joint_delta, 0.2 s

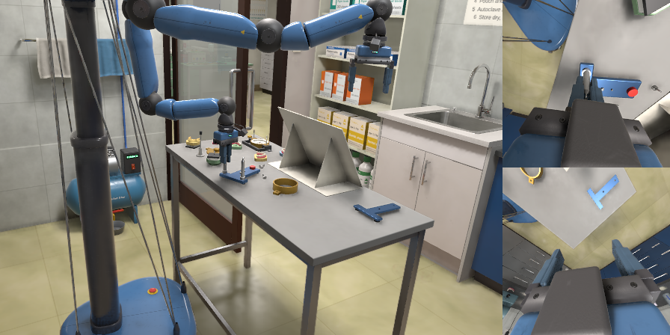R joints 20 75 37 0 -112 -90, 707 -448 452, 0 0 -100, 94 -35 0, 94. L joints -30 1 99 0 -100 147, 393 36 80, 0 0 -100, 89 46 0, 14. Torso joints 845. Base. Camera -28 -1563 648, 30 89 -34, 95 -30 4

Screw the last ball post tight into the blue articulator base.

R499502494500503500500 L501501496500502224486 B500500500
